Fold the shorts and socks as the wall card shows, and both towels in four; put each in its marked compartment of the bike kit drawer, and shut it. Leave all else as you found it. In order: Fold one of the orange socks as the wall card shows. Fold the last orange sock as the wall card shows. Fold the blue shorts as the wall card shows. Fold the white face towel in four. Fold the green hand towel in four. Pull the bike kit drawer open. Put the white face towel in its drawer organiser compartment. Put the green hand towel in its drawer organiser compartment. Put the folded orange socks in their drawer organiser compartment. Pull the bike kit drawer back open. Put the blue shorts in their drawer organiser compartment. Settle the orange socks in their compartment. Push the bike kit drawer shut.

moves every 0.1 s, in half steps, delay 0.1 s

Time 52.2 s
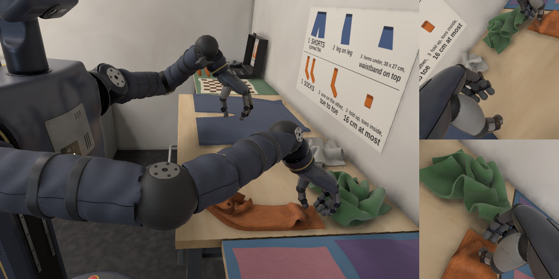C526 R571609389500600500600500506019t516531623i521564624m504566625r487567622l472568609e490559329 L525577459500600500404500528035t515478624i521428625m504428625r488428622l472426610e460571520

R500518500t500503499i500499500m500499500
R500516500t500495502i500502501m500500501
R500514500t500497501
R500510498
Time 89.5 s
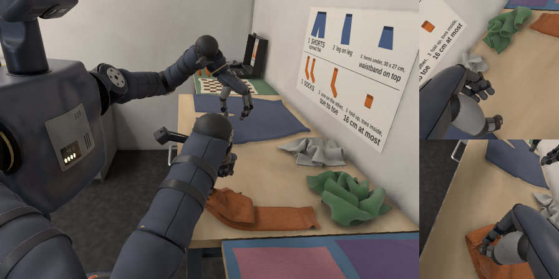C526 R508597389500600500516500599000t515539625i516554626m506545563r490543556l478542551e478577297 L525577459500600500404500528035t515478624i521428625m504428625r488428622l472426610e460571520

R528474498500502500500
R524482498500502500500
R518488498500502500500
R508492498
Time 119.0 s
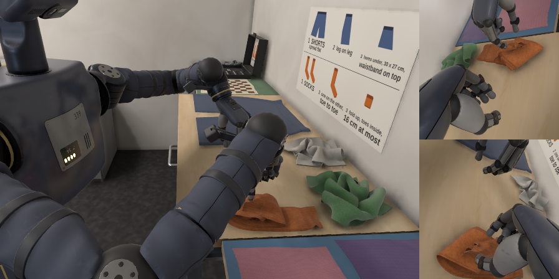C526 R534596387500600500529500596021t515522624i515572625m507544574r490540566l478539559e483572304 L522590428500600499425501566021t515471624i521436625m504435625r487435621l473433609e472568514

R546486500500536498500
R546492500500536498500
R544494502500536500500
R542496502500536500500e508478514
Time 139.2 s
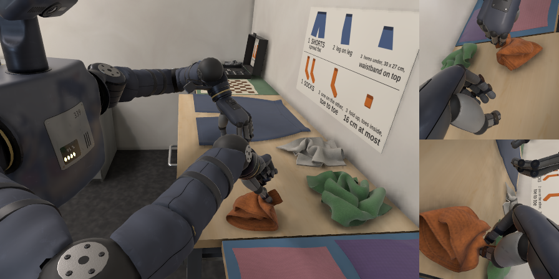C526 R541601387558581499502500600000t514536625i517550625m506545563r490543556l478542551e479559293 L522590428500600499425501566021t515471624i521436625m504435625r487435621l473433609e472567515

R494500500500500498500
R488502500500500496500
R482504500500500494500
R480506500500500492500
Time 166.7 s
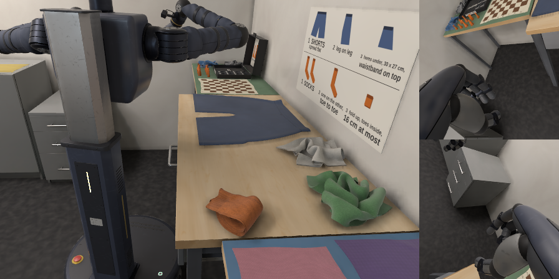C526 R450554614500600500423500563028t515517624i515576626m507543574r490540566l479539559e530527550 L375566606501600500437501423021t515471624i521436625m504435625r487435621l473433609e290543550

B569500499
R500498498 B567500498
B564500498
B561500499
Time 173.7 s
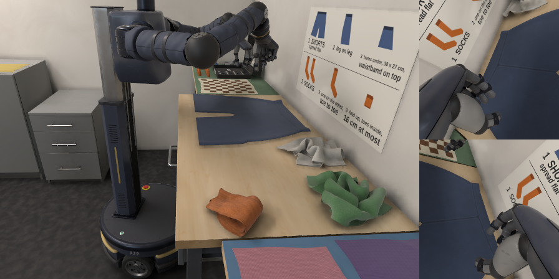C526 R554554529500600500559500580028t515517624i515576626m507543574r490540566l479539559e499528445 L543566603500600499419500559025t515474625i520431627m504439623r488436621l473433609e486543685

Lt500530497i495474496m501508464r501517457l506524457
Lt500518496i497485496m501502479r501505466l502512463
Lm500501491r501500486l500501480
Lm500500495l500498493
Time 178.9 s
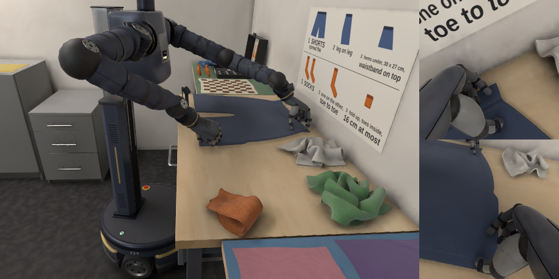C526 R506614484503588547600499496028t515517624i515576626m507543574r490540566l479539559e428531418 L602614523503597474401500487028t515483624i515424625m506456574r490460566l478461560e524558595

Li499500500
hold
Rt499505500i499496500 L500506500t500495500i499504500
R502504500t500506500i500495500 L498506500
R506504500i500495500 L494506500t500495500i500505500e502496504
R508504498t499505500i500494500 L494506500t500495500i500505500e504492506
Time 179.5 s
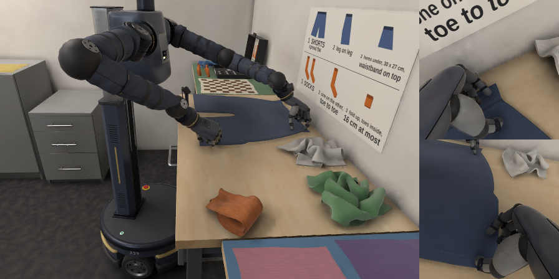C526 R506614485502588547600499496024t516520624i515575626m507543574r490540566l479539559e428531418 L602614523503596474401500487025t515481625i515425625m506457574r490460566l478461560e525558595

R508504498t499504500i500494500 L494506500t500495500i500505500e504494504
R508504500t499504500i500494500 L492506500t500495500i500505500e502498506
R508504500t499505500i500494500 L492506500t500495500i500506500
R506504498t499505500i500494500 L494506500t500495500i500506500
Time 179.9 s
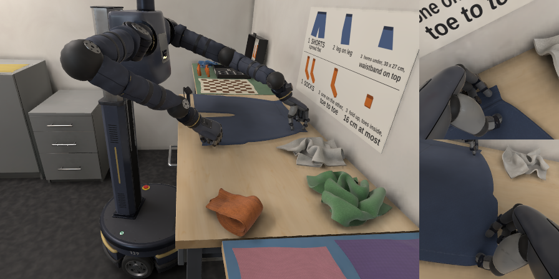C526 R508614485503588547600499496017t516524625i515569626m507543574r490540566l479539559e429532418 L600614523504597474401500487018t515476625i515428626m506457574r490460566l478461560e525557597

R506504498t498505500i500493500 L494506500t500495500i500506500
R508504498t498506499i500493499 L492506500t500495500i501507500
R508504498t499506499i501492499 L492508500t500495500i501507500
R508504498t499506499i501492499 L492508498t500494499i501508499
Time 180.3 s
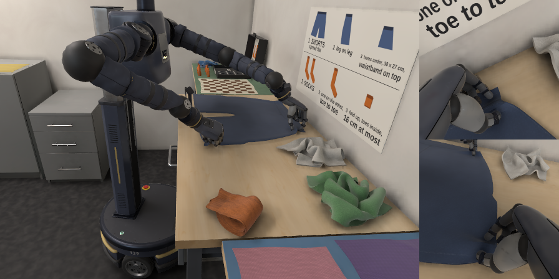C526 R509614485503588547600499496010t516528625i515562626m507543574r490540566l479539559e430532418 L599614523504596474401500487011t515471625i515433626m506457574r490460566l478461560e525557598

R506504498 L492508498t499494499i500508499
R506504500t498503500i500494500 L492508498i500508499
R506504498t498504500i500494500 L492506498t500496500
R504504498i501494499 Lt500496500i500502499
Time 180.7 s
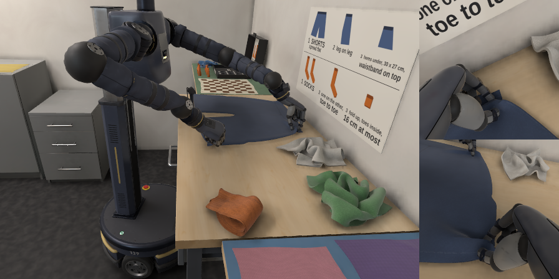C526 R511614484503588547600499496002t516532625i516555626m507543574r490540566l479539559e431533418 L597614523504596474401500487003t515466624i515440626m506457574r490460566l478461560e525557599

Rt499506499i501493498 L498508502t500495500
Rt499503499i501496499 Lt500494499
Rt500514495i502487495m500500499r500500499l500500499 Lt500493500i500501500
R502504500t501524490i504477489m500500497r500500497l500500497 Lt500493499
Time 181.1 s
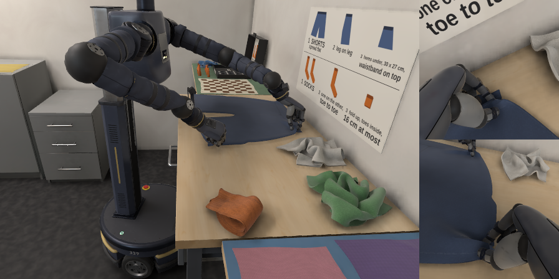C526 R511614484502588547600499496000t516533625i517552626m507543574r490540566l479539559e431533418 L597614523504596474401500487001t515464625i516440626m506456575r490460566l478461560e526557599

Rt502531486i506471484 Lt501492497i501507498
Rt502530487m500500497r500500497 Lt502480492i503519493m500500497r500500498l501500498
Rm500500497r500500497l501501498 Lt503471486i505529487r500500497
Rm500500497l501501498 L500506500t503470486i505528487m500500497l501500497
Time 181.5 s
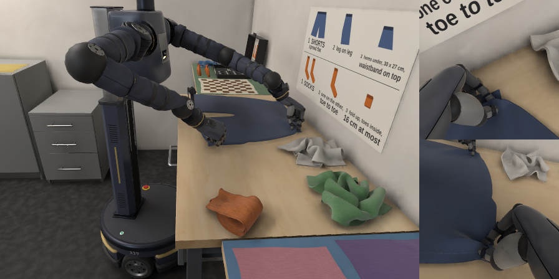C526 R511614484502588547600499496000t517535624i517550625m507543571r490540563l479539557e431533418 L597614523503597474401500487000t515460624i516442625m506456574r490460566l479461559e526557599

Rm500500497r500500497l501501498 Li505526487m500500497r500500497
Ri506472485m500500497r500500497l500500498 Lt503471486m500500497r500500497l501500497
R502498498500498502500m500500497l500500498 L502502500m500500497r500500497
R502486500498490502500m500500497r500501497l500500498 L502494502m500500497r500500497l500500498
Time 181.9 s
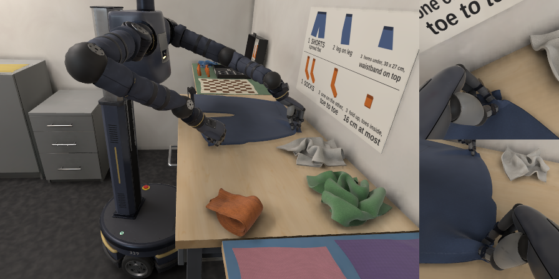C526 R511614484503588547600499496000t517536624i517550625m507544567r490540560l479540554e432533418 L596614523503596474401500487000t516459624i517444625m506456570r490460562l479461556e525557599

R502470502498482502500t502530487i506471484m500500497l500501498 L502484504500500500500m500500497r500500497l500500498
R502456508498476502500m500501498 L500472506m500500497l500500498
R502448510496472504500r500501499 L498464506m500500497r500499498l500499498
R500442514496468504500m500501499l500501499 L498460508498502500500m500500497
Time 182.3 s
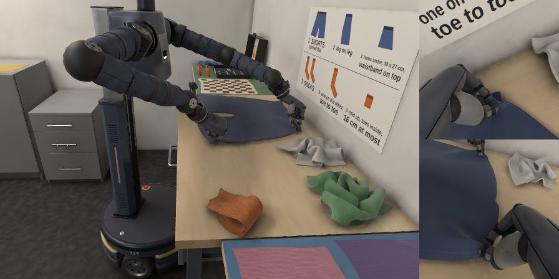C526 R511608485496589546600501507000t517536624i517550625m507544564r490541557l478541552e430532418 L597611523503597474401500487000t516459624i517444625m506456566r491460559l479460553e526556601

R500440520498464504500r499502499 L500462510m500499498l500499499
R500440524498462502500 L500462514m500499498r499499499l500499499
R498442526496462500500 L500460514498500500500e508478522
R498444530496464500500 L498462518r499499499l500499499
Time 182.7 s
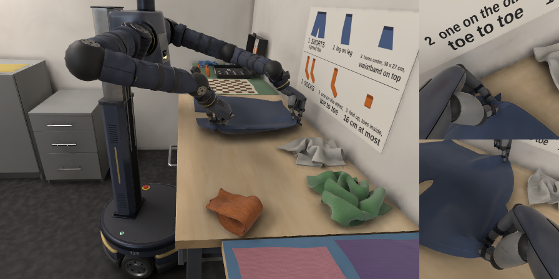C526 R511596488482590540594504532000t517536624i517550625m507545563r490543556l478542551e432532418 L596602525503596473401500488000t516459624i517444625m506455563r490459557l479459552e528553605

R498444536496464498500 L496464520r500498499
R496446542496464498500 L498464524498502500500
R496450546496464498500e558506502 L498466526
R496452550496464498500 L498468528
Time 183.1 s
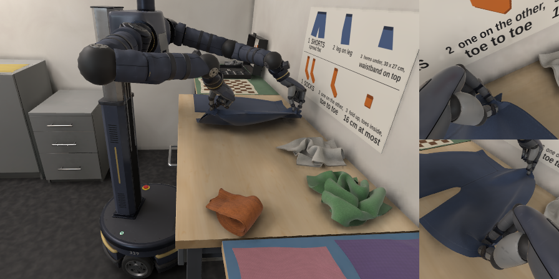C526 R510583496474591531582504557000t517536624i517550625m507545563r490543556l478542551e440534418 L596594529503596472401500488000t516459624i517444625m506455562r490458556l478458551e529549611

R496454552498464498500 L496470530
R494458552502468498500 L496472532498500500500
R494458554504474496500 L496472532
R494460558506478496500 L496474536
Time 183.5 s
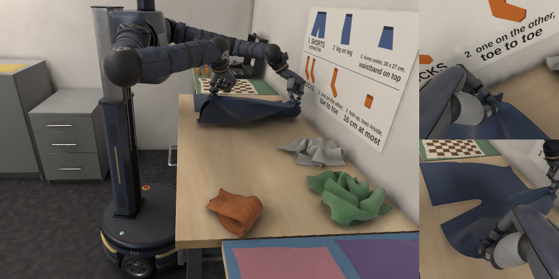C526 R509574506469592522565504576000t517536624i517550625m507545563r490543556l478542551e454535420 L595587536503596471401500488000t516459624i517444625m506455562r490457556l478458551e529547618

R492462562508478496500 L496474538498502500500
R492464566510480496500 L496476540e496486542
R492468570508480496500e564494526 L496478542
R492472570508480496500 L494482542
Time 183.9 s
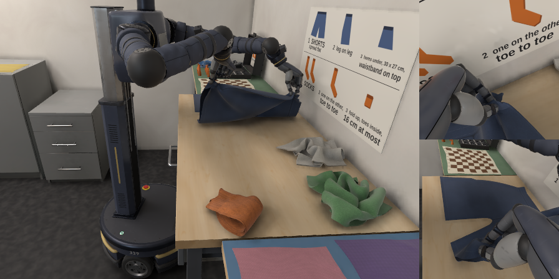C526 R508565520469592521551497586000t517536624i517550625m507545563r490543556l478542551e467536424 L595582544503595470401500489000t516459624i517444625m506455562r490457556l478458551e529545627

R492476568508482496500 L494484542498502500500
R490482568510486496500 L494488542
R492484570510490496500 L496490544
R492486570510494498500 L494492544
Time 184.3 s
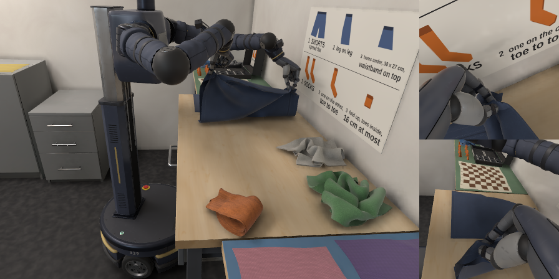C526 R506560535469592523539491592000t516536624i517550625m507545563r490543556l478542551e481535431 L594578553503595469401500490000t516459624i517444625m506455562r490457556l478458551e527544636

R490488570510494498500e550494540 L494492544498500500500
R490492570510494498500 L494492544
R490494572510494496500 L496494544
R490498572510498496500 L496498544500502500500
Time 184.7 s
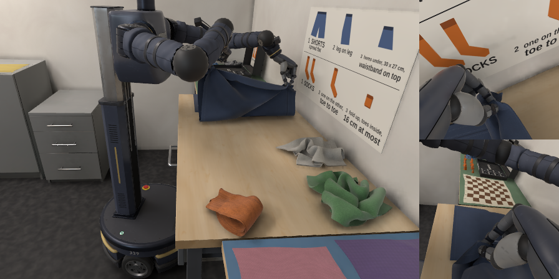C526 R504557551469591527534484593000t516536624i517550625m507545563r490543556l478542551e493535439 L592577563503595468401500490000t516459624i517444625m506455562r490457556l478458551e524544644

R490502570508504496500 L494502544
R490504568508506494500 L494504544498500500500
R490508568508506494500 L494504542498500500500e480496536
R490510566508506496500 L496506540
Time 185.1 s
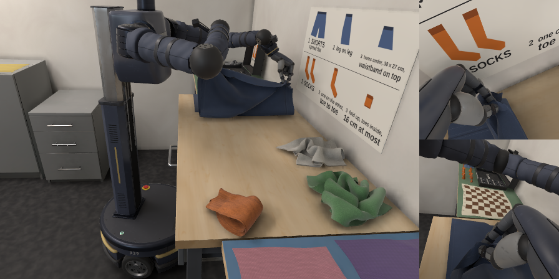C526 R503558566472590533534477591000t516536624i517550625m507545563r490543556l478542551e502535450 L592577572503594467400500490000t516459624i517444625m506455562r490457556l478458551e520545652

R492510558506506496500 L496506536
R494510546506506496500e522496538 L496506528498502500500
R496508534504504496500e516498526 L498504520
R496504518502502498500 L498502512
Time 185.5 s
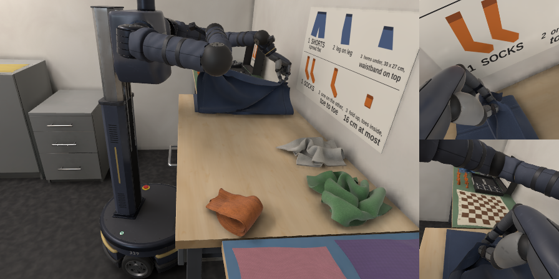C526 R501560580476589538536472589000t516536624i517550625m507545563r490543556l478542551e509535460 L591578580503594466400500491000t516459624i517444625m506455562r490457556l478458551e516544658

hold
hold
hold
L500500500
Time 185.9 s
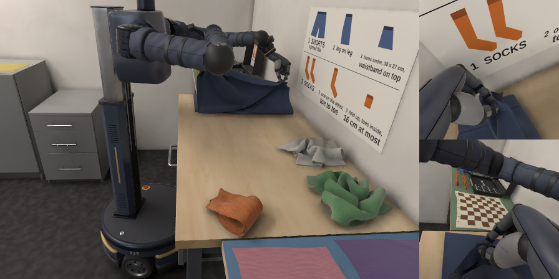C526 R501560582477589539537471588000t516536624i517550625m507545563r490543556l478542551e510535462 L591579582503594466400500491000t516459624i517444625m506455562r490457556l478458551e515544660

hold
hold
hold
hold
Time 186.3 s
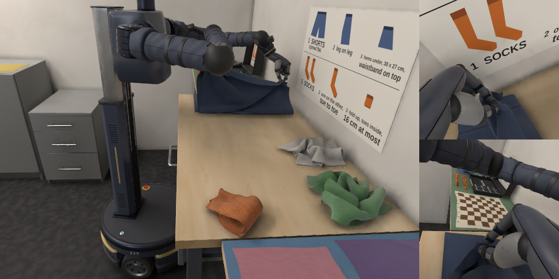C526 R501560582477589539537471588000t516536624i517550625m507545563r490543556l478542551e510535462 L591579582503594466400500491000t516459624i517444625m506455562r490457556l478458551e515544660

hold
hold
hold
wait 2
R498500514500504498500 L498504510
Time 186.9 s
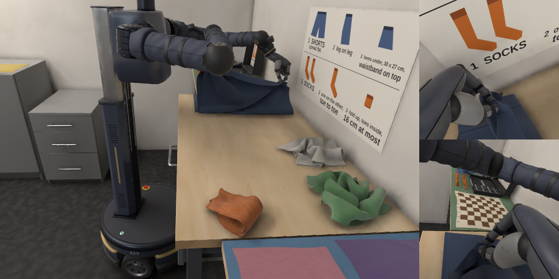C526 R501560582477589539537471588000t516536624i517550625m507545563r490543556l478542551e510535462 L591579582503594466400500491000t516459624i517444625m506455562r490457556l478458551e515545660

R496500530500506498500 L498508520
R492500548498510496500 L496512534
R490500560498512496500 L494514542498500500500
R490502564498514496500 L494516542
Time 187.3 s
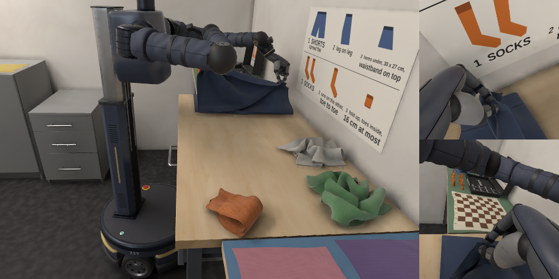C526 R501561588481590539541471587000t516536624i517550625m507545563r490543556l478542551e513535469 L590580586503594466400500491000t516459624i517444625m506455562r490457556l478458551e513545662

R490504560498514496500 L494518538
R492504554500514494500 L496518534
R492504550500514494500 L496518532498502500500
R492506546498514496500 L496520528
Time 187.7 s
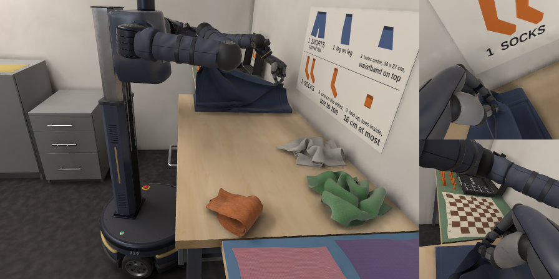C526 R499561601487591540548471583000t516536624i517550625m507545563r490543556l478542551e518537485 L589584594503594465400500491000t516459624i517444625m506455562r490457556l478458551e508546668

R492512544496512498500 L498520528
R494520542496510500500e502498558 L498520524
R494530540496510502500e502492550 L498518522
R494538538496510502500e500504546 L498518520498500498500
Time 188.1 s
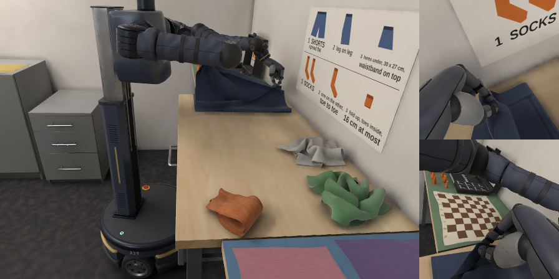C526 R498564611492592538555472579000t516536624i517550625m507545563r490543556l478542551e520538498 L589589600502593464400500492000t516459624i517444625m506455562r490457556l478458551e504548671

R494546536496510502500e496520546 L496520520
R494554534496510502500 L496522518
R494558532496508502500 L498522516
R496558528496508502500e484562536 L498522516
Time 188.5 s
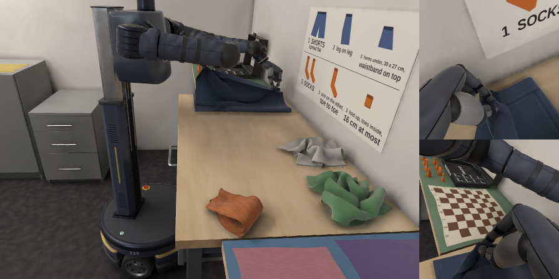C526 R497575619493593536561476575000t516536624i517550625m507545563r490543556l478542551e519541509 L588593605503593463400500492000t516459624i517444625m506455562r490457556l478458551e501549674

R498558524496510502500e476584532 L498522514498502500500
R496558522496510502500e470590528 L498524512
R496556520496508502500e464588524 L498526510
R496554518496508502500e462578520 L498526508
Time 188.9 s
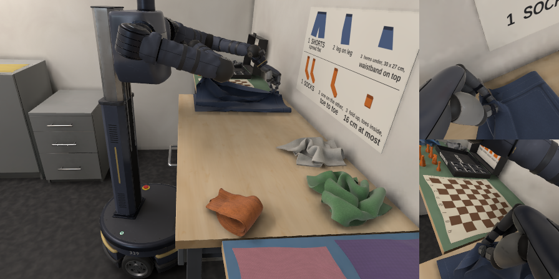C526 R497587625494594533567479572000t516536624i517550625m507545563r490543556l478542551e514557516 L588598608503593462400500493000t516459624i517444625m506455562r490457556l478458551e499550675

R498554514496510502500e462568518 L500528508
R498556512496510502500e456570516 L500530508498500500500
R498556512496510504500e460560512 L498532506
R498552510498508504500 L498530506
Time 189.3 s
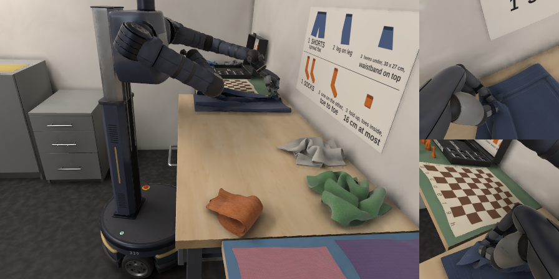C526 R496600628494595530572483568000t516536624i517550625m507545563r490543556l478542551e505573520 L588605610503592462400500493000t516459624i517444625m506455562r490457556l478458551e498552675

R500546506498508502500 L500528504
R500536504498506502500e492508506 L500520502
R498526502498504500500e500496506 L500516500
R498514500e502496502
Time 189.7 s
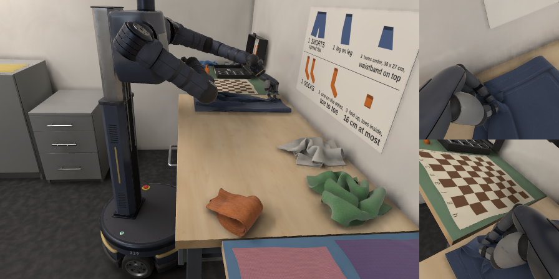C526 R496610630493596529576486564000t516536624i517550625m507545563r490543556l478542551e501578522 L588611611503592462400500493000t516459624i517444625m506455562r490457556l478458551e497554675

Re502498500
hold
R500498500 L500500500
hold
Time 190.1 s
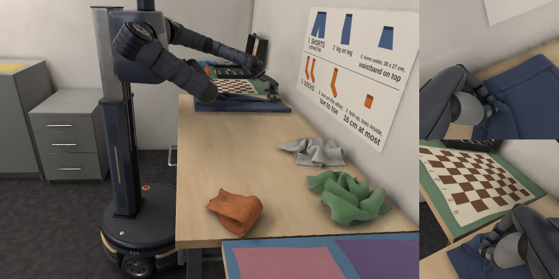C526 R496612630494596528576486563000t516536624i517550625m507545563r490543556l478542551e502578522 L588612611503592462400500493000t516459624i517444625m506455562r490457556l478458551e497554675

hold
R500486492500498500500e496510490 L500490494498502500500
R502468482502494500500e496514480 L502480486
R504452470504490498500e508502470 L504466478498500500500e510486496
R506440460504488496500 L504458470
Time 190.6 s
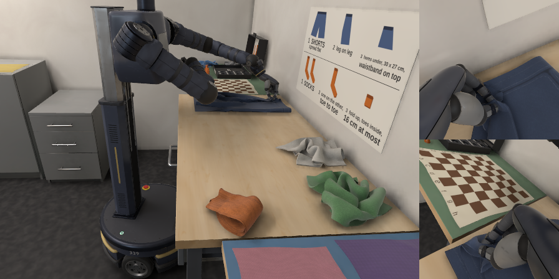C526 R496608628493595529575486565000t516536624i517550625m507545563r490543556l478542551e501580520 L588610610502592461400500494000t516459624i517444625m506455562r490457556l478458551e498554675

R506436454504486496500e534466458 L504456468498500500500
R504438454502486498500e538456454 L504460468498500500500
R506442454502486498500e532460452 L504464468496500500500
R506444452504486498500e534450444 L502468464
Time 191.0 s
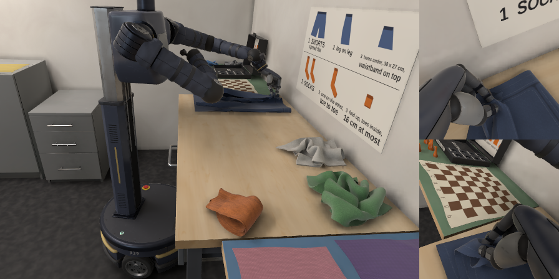C526 R497595619493595531568482571000t516536624i517550625m507545563r490543556l478542551e507574511 L588601603502591459400500494000t516459624i517444625m506455562r490457556l478458551e501551673

R506448446504486500500e534438440 L502472464498500500500
R506450444502486502500e526446438 L504474464496500500500
R506454442500486504500 L506476464
R508454442500486504500 L504478464496500498500
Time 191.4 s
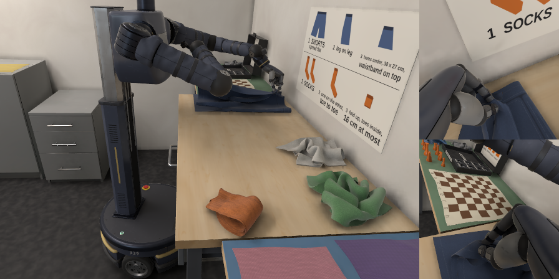C526 R498583608490594532560480577000t516536624i517550625m507545563r490543556l478542551e514562498 L589594595502590457400500494000t516459624i517444625m506455562r490457556l478458551e504551670

R508456438502486504500 L504480462
R508460436502486502500 L504482462496500500500
R508466438502488502500 L504484462
R508470444502490504500 L502488466498500500500
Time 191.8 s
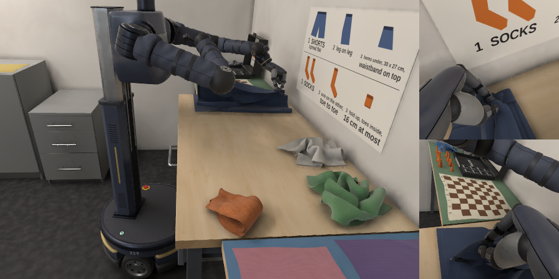C526 R500574594485594532552480583000t516536624i517550625m507545563r490543556l478542551e514556482 L590590587503589455400500494000t516459624i517444625m506455562r490457556l478458551e508551666

R506478456500490504500 L502492474
R504486470 L502496484498500500500
R502492484500496500500 L502498492
R500496496500498500500 L500498498
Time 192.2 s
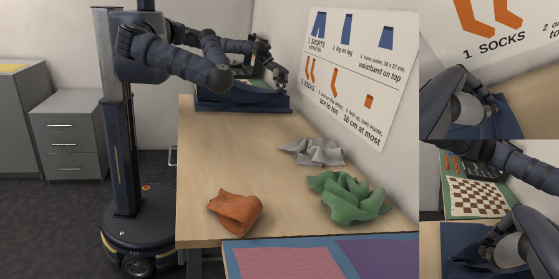C526 R501569584481593532547480586000t516536624i517550625m507545563r490543556l478542551e512552471 L590588581503589454400500494000t516459624i517444625m506455562r490457556l478458551e511551663

hold
hold
hold
hold
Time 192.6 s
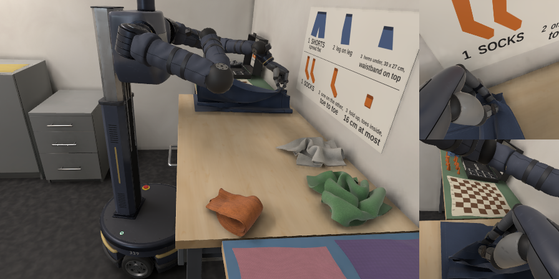C526 R501568584481593531546480586000t516536624i517550625m507545563r490543556l478542551e511552471 L590588581503588453400500494000t516459624i517444625m506455562r490457556l478458551e511551663

hold
hold
hold
hold
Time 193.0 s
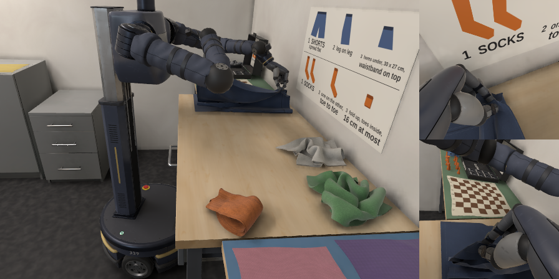C526 R501569584481593531546480586000t516536624i517550625m507545563r490543556l478542551e511552471 L590588581503588453400500494000t516459624i517444625m506455562r490457556l478458551e511551663

hold
hold
hold
hold
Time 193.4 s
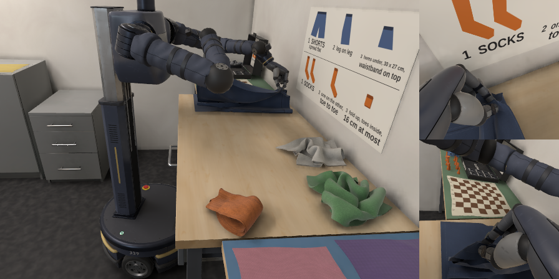C526 R501569584481593531546480586000t516536624i517550625m507545563r490543556l478542551e511552471 L590588581503588453400500494000t516459624i517444625m506455562r490457556l478458551e511551663

R498508510498504500500 L498504506498500500500
R496518522496508498500 L498508516494500498500
R494528536494514496500 L498514526490500498500
R492536546494518496500 L498516530488500500500e478504522
